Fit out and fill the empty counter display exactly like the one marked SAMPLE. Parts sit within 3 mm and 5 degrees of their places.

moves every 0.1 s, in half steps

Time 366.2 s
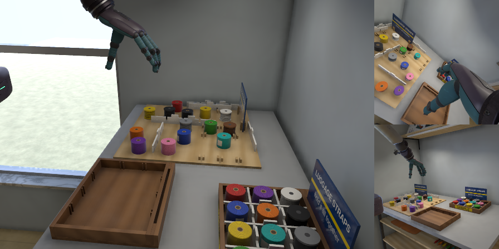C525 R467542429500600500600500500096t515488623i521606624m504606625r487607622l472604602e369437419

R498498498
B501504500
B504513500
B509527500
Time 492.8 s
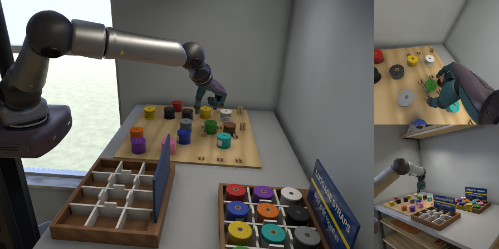C525 R521589482487597520584500554040t515509624i515585625m507543575r490540566l478539560e425522416

R580514623516536510500
R576516617514532508500e573524589
R570516609512526506500
R559518595508520504500
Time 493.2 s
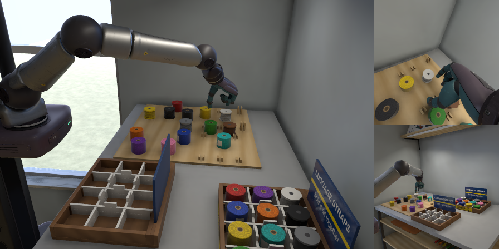C525 R533591500487595529592501540040t515509624i515585625m507543575r490540566l478539560e437525430

R549518581506512502500
R539520563504508500500
R529522546
R518520530
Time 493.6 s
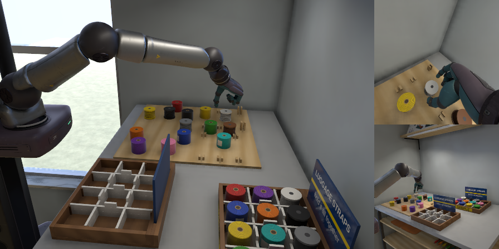C525 R540595510487594532593501536040t515509624i515585625m507543575r490540566l478539560e444529439

hold
hold
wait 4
R498498498
R498498496
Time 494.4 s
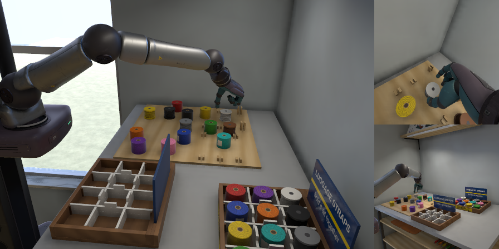C525 R541596512488594532594500535040t515509624i515585625m507543575r490540566l478539560e446531441

hold
hold
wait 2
R498508498
R498520498
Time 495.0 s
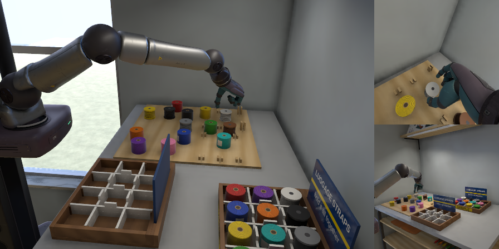C525 R541596511488594532594500535040t515509624i515585625m507543575r490540566l478539560e446531441

R498530498
R498532498
R498526498
R498520498
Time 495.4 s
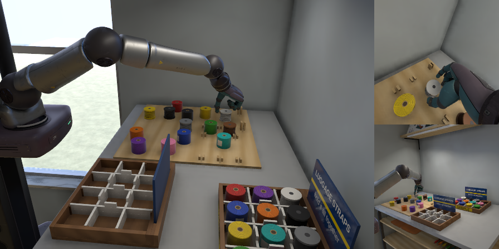C525 R541601511488594532594500535040t515509624i515585625m507543575r490540566l478539560e447532440

hold
hold
hold
hold
Rt500505500i500495500
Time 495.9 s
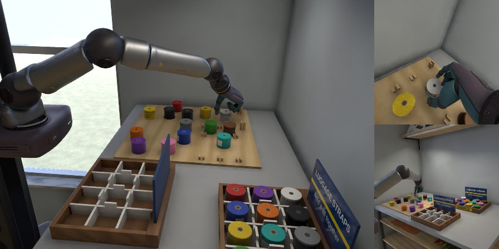C525 R541603511488594532594500535040t515509624i515585625m507543575r490540566l478539560e447533440

hold
Ri500495500
Rt500504500i500495500
Ri500495500
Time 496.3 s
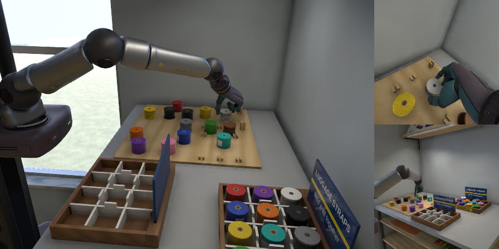C525 R541603511488594532594500535032t515514624i515578625m507543575r490540566l478539560e447533440

Rt500503500i500495500
Rt500504500i500495500
Rt500504500i499500500
Ri500497499m500500499r500500499l500500499
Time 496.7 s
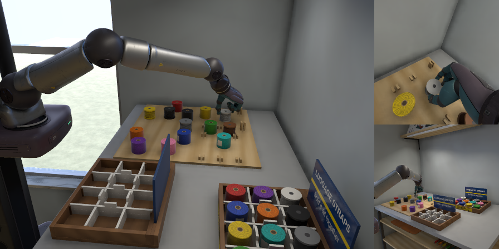C525 R541603511488594532594500535027t515517625i515575626m507543575r490540566l478539560e447533440

Rt501506499i501492499m500500497r500500497l501500497
R498496500
R498480500t500507499i501491499m500500497r500500497l501500497
R496462496t500508499m500500497r500500497l500500498
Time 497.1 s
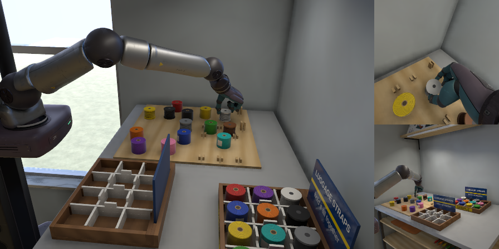C525 R541602511488594532594500535027t515517624i515573625m507543571r490540563l479539556e447533440

R486442484500502500500i500493499m500500497r500500497l500500498
R474432466500504500500m500500497r500500497l500500498
R451436439500512500500
R429450411500520500500m500500497r500501498l500501498
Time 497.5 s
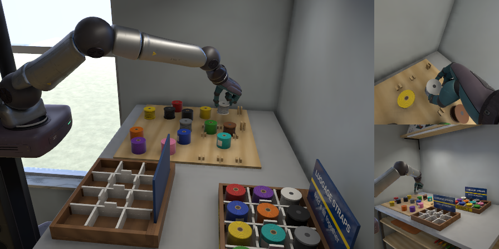C525 R536592506489594532595500532026t515517624i515574625m507543568r490540560l479540554e442526438

R412466393500532500500e395404441
R404480383500542500500
R404488381500548500500m500501498r500501499l500501499
R402494381500550500500
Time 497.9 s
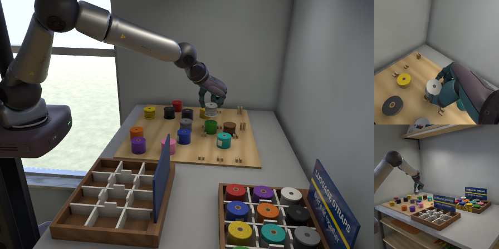C525 R522589489497594534599500511027t515517624i515574625m507544565r490541558l478541553e425510431

R404496381500552500500
R402496381500552502500r499501499
R404496381500552502500
R404496381500552502500
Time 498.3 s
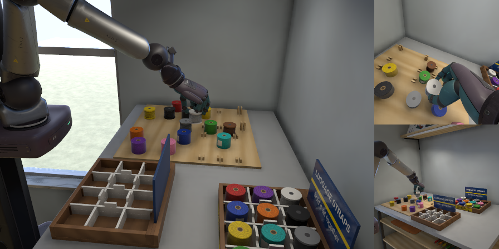C525 R508588471506594534599500483027t515517624i515574625m507544564r490542557l478541552e406496435

R404496383500552500500
R404496383500552500500
R404494383500552500500
R404494383500552500500
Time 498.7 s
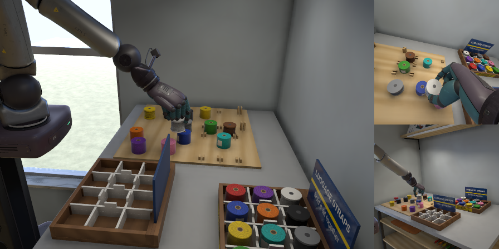C525 R493588453515594531590500456027t515517624i515574625m507544564r490542557l478541552e390488445

R406496381500554502500
R410496379500554502500
R420496375500552502500
R432494373498550500500
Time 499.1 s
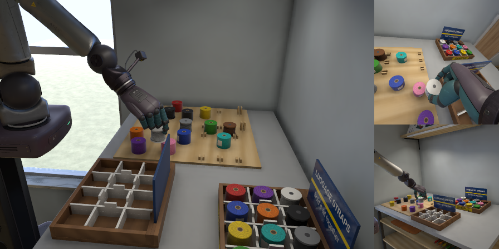C525 R480587434523594526574500433027t515517624i515574625m507544564r490542557l478541552e380485454

R460494377498542500500
R486498384498534500500
R511504400500524500500
R521514418500516500500
